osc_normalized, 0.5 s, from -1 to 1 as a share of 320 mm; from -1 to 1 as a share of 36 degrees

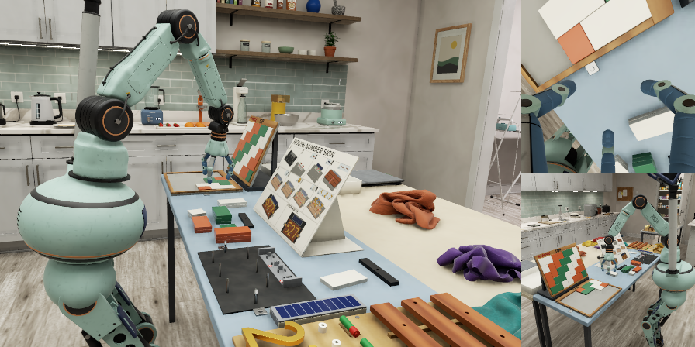R 381 246 891, -5 14 -99, 42 -90 -15, 92, tips 0 -54 147, 47 27 146, -47 27 146. Base. Camera -75 -1190 1232, 41 89 -21, 91 -41 3

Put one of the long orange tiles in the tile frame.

[-0.101, -0.427, -0.004, 0.001, -0.002, 0.479, -0.31, 0.000, 0.000, 0.000, 0.000, 0.000, 0.000, 0.000, 0.000, 0.000, 0.000, 0.000, 0.000]
